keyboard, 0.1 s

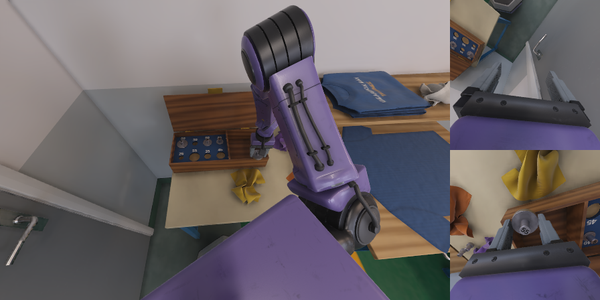R 159 603 412, 0 100 0, -100 0 3, 53. L -519 124 103, 0 100 0, -85 0 -52, 94. Base. Head -31 54. Camera 740, 0 81 58, 100 0 0

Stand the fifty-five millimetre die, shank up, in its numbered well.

R> a15 w2 q1 x10
